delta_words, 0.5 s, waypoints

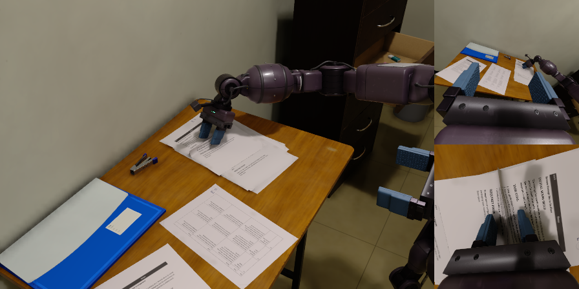R -40 884 1193, -34 86 -37, -74 0 68, 41. L 290 526 591, -84 7 54, 53 -15 84, 94. Camera 1674, -1 61 79, 100 2 0

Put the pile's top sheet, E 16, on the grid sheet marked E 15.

R left 1 down 2 close 20 L right 0
